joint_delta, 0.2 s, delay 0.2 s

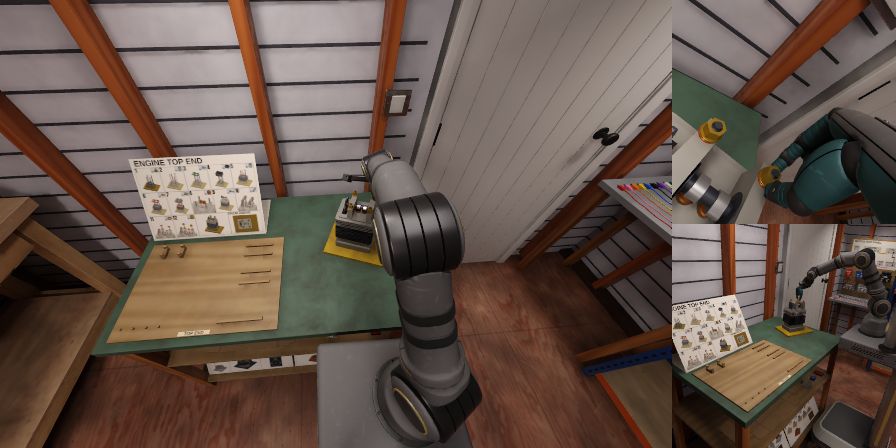R joints -31 24 -32 98 -10 28 36, 575 -5 223, 1 0 -100, 91 -42 1, 2, tips 9 29 103, 13 49 105, 6 38 52. Torso joints 577. Base. Camera 17 153 745, 65 -4 -76, -6 -100 0

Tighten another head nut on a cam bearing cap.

R500501501498502501500513t505490501i500510500m500499504 B500500500
